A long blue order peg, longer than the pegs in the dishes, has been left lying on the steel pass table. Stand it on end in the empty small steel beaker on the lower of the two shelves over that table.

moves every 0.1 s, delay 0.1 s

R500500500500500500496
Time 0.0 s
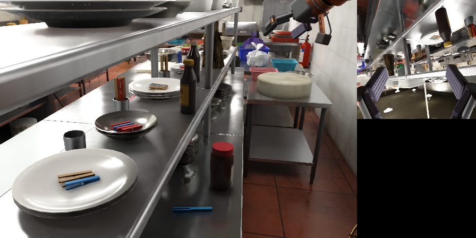C521 R568522465459561568411488457096e649473402

R499502500499500500500
R497504501497500501491
R493510501495500502500
R489516501492501503496
R484523500488501505500
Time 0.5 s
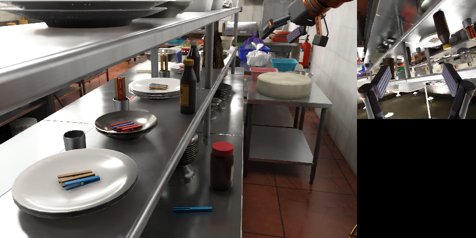C521 R566526466458564564411484458086e648473404

R480529500485501507494
R479533500484502509500
R479534499485502510494
R480535499485503511500
R480537498486504512495
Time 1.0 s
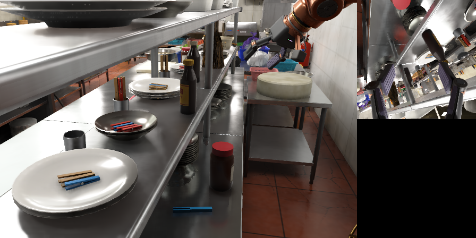C521 R555542465450572548413461469074e640473414

R481537498487504513500
R481537496487504513494
R482537496488506513500
R482535495488507514494
R484535494488507514500
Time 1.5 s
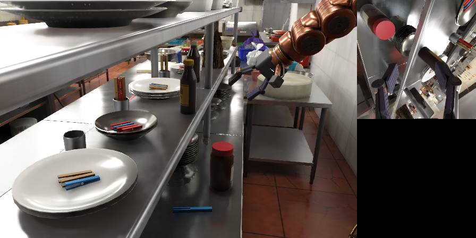C521 R545562464438569537423437490064e628481420

R484536494489508513495
R483534492489509512500
R485534492489510511494
R485534492490511511500e470528489
R484533491490512510494e470529485
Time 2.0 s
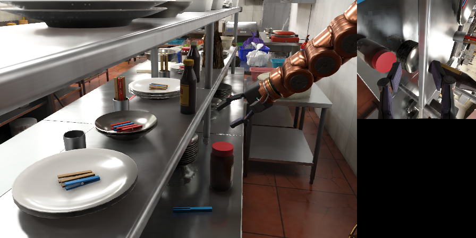C521 R536581460430562535439422517051e613494417

R484534490490513509500e469531482
R484533489491514508495e470532479
R486534489491515506500e472531476
R486531489491515506496e475530476
R487529490490514505500e478529477
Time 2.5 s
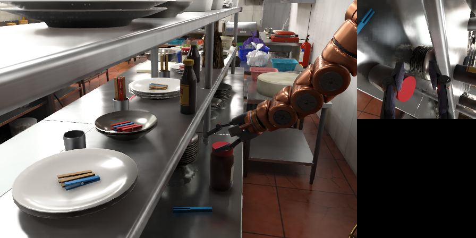C521 R527600455431559543459420544042e597511407

R489529491489514504500e482527479
R491527491489514503500e485523483
R492525490488514501500e488520485
R493523490487513500500
R493522490485511499500
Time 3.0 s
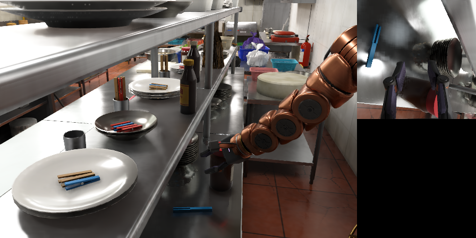C521 R522615450441565548479430568040e588525395

R494522490484510498500
R496521492484509498500
R496519491483506498500
R497519494482505497500
R498518495483504497500
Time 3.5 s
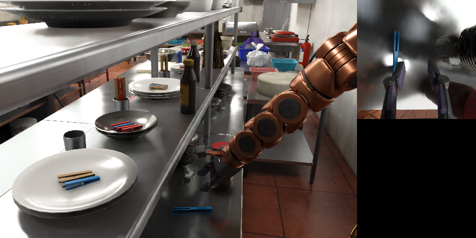C521 R519626444450579536490454588040e582529398

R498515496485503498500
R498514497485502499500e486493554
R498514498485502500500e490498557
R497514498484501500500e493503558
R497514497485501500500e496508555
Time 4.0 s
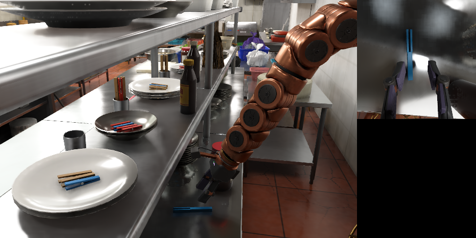C521 R518635442454587515495481598040e573525425

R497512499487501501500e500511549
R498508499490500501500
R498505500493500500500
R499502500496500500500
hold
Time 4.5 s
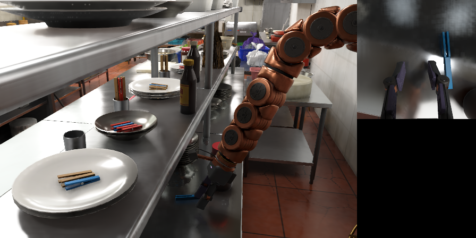C521 R517640442454589499496499600040e572529446

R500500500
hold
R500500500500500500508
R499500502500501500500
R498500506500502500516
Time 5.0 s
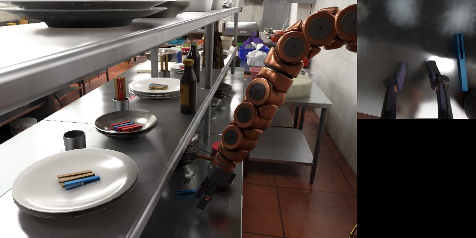C521 R517640442454589498496500600042e572530447

R498500510500505499500
R497500513499509497512
R496501514499512496500
R497501513499514496500
R497501513500514496508
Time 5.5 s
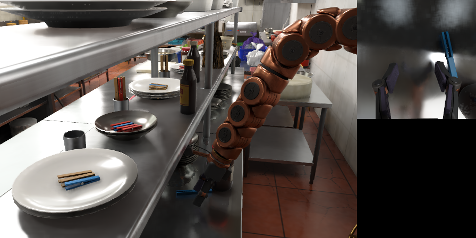C521 R515640448458590504511501599064e569529443

R496500513500514496500e494505476
R496501513499514496500e496508483
R498502514499514496500
R497501514499512497500
R497502514499508498500
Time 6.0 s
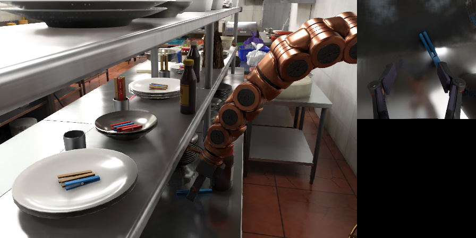C521 R513641455467593513536500593072e566533431

R496501513499504499500
R496500510
R498500507
hold
hold
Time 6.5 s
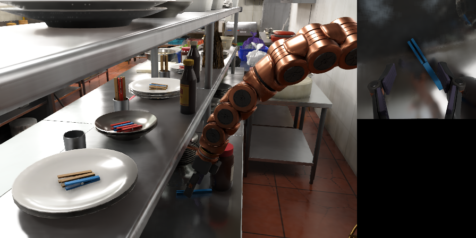C521 R512641460469594514541500591072e566536434

hold
R501501500500500500494
R502503501
R503506502
R504508503
R503508502
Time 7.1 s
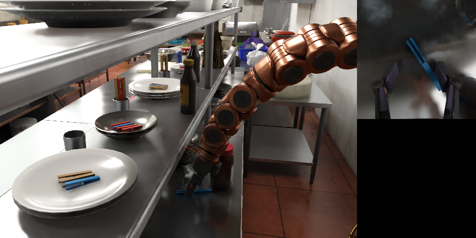C521 R512643461469594514541500591066e566536435

R501508501
R500506500
R501504500
hold
R500501500500500500460
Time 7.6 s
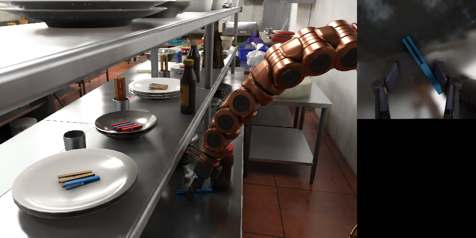C521 R513646461469594514541500591066e565538436

R500500500500500500460
R500500500500500500460
R500500500500500500460
R500500500500500500460
R500500500500500500460
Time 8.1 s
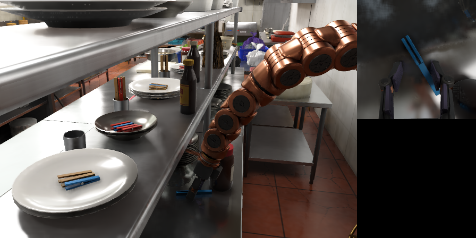C521 R513646461469594514541500591045e565539436

R500500500500500500463
hold
hold
hold
hold
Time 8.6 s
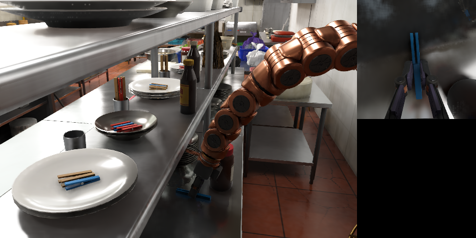C521 R513646461469594514541500591013e565539436

hold
R500499500
R500496499
R500492496
R499487492
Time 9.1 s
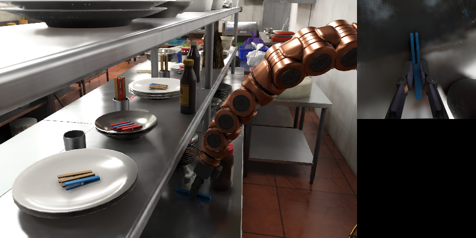C521 R513645461469594514541500591012e565538436

R500484487501500502500
R501482484503500505500
R502484484503500505500
R502489488
R502495494
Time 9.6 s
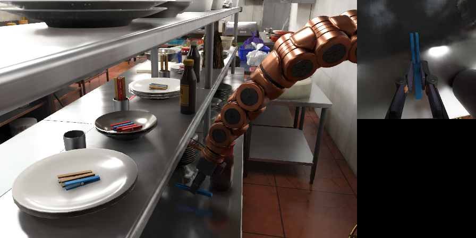C521 R513637454464592516541500591012e568531427

hold
R500500500500500501500
hold
hold
hold
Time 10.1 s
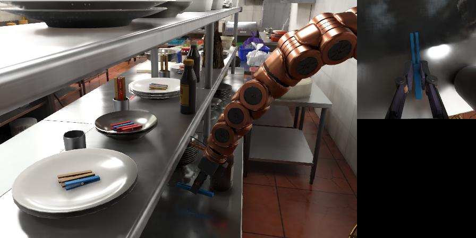C521 R514636453463591517541500591012e569530426

R500497498499501500500
R501495496499503501500
R503490493497506502500
R504486490495510503500
R505482487494513504500
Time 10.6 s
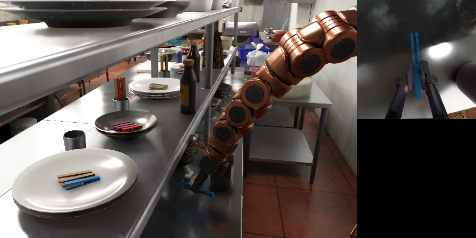C521 R514634451462591516546503589012e570528424

R505480484493514505500
R506478483493515506500
R505477483493516506500
R505476483492516506500
R506478484492516505500
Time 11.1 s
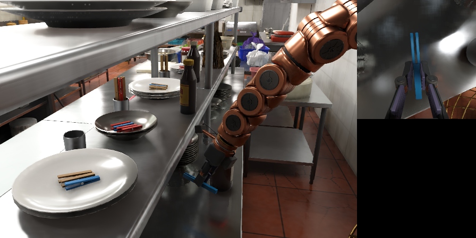C521 R517622442457589516566520572012e578519416

R506478484492515506500
R504478484492515507500
R503478485491515507500
R502478485491514507500
R502477486492514508500
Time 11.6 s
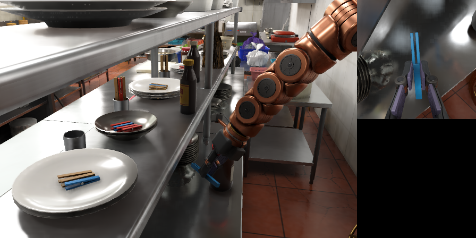C521 R520610433450586515580538546012e587511408

R501477486492514509500
R500478486491513509500
R499478486491513509500
R496476487491513510500
R494476487491512510500
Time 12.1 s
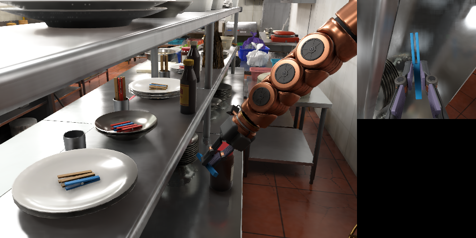C521 R521598426441579515580557517012e597504402

R493477488490512510500
R492478488490512510500
R491478489490512510500
R488478489490512510500e506495492
R486478490490512509500e502495494
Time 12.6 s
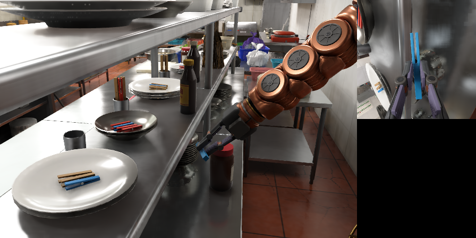C521 R517585419430570516569571487012e602498402

R483479490489512509500e496491511
R482481493488512509500e493492514
R480482492489512510500
R479484493489512509500
R477485495489511509500
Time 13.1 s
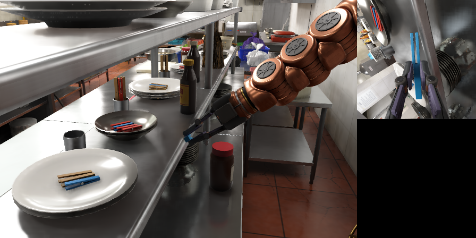C521 R508575415423562519550575458012e600495403

R475485494489510510500
R474486495489510511500
R473488497488510511500
R472489498488510511500
R470490498488509512500
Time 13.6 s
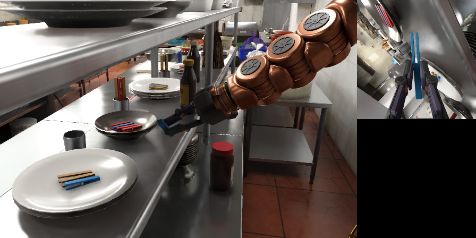C521 R495568412418553523526570433012e593498402

R470492499488508512500
R470493500488507512500
R469494501487507512500
R468495503487506512500
R467495505487505513500
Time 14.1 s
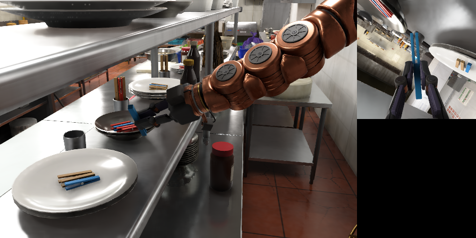C521 R478565413413541526501554416012e583504400

R466495506487505513500
R465495508487505512500
R464495509486504512500
R462496510485503511500
R461496511485503510500
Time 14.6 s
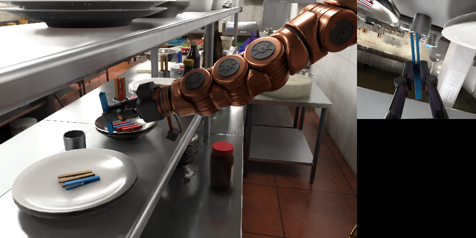C521 R460562417408529527482530406012e570514404

R462497512486503509500
R468497509488502508500
R476500507490501506500
R484498504494500504500
R490500502497499502500
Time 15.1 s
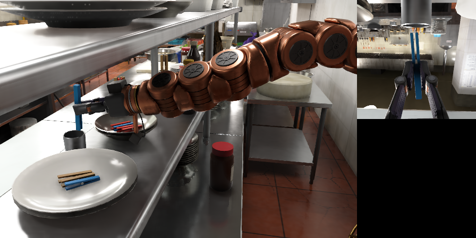C521 R442561423406522527473503404012e557525410

hold
R499500500
hold
hold
hold
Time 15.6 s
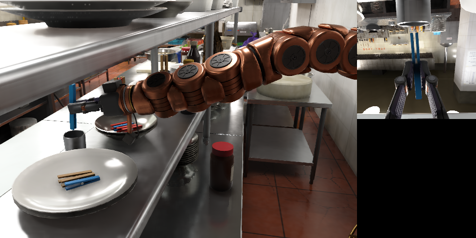C521 R439561424406521526474500404012e555527411

hold
R500503500
R499508500499501499500
R497516500497502495500
R496521501496502492500
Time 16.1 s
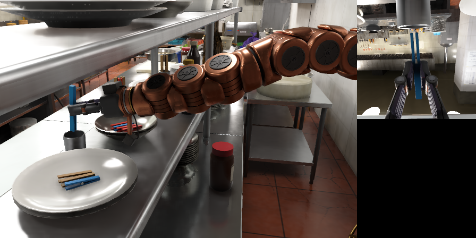C521 R439563424406522526473499404012e555528411

R496523501496502492500
R497520501497502494500
R498516500499501496500
R499510500
R500505500
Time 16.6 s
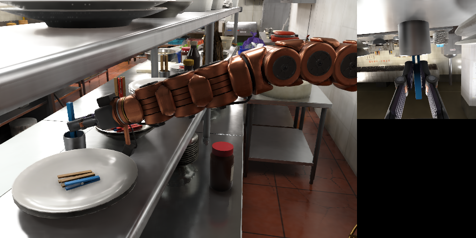C521 R437574425410535527470497405012e551533410

R501502500500500500522
hold
hold
hold
hold
